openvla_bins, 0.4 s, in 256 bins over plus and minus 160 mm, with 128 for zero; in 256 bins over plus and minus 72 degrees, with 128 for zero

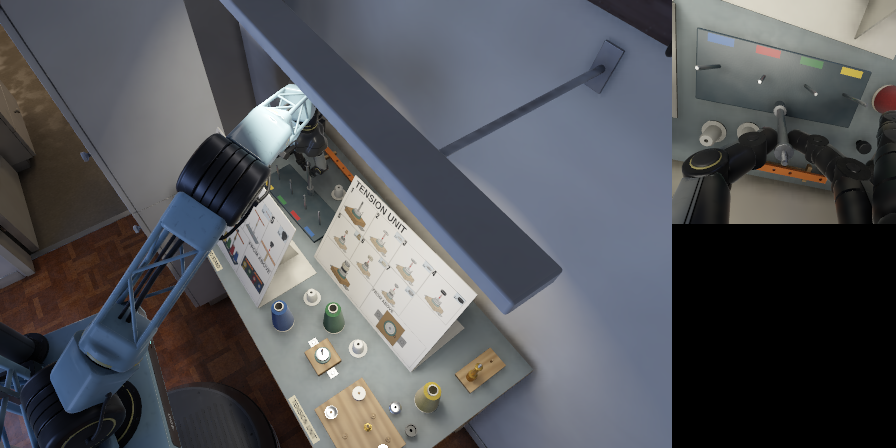R -81 -167 1343, -2 52 85, -73 -59 34, 8, tips 0 -18 176, 30 107 171, 0 13 178, -30 107 171. Base. Camera 1982, -2 -55 -83

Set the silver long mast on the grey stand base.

128 128 128 129 166 185 0 128 130 127 128 128 128 128 126 127 128 128 128 128 128 128
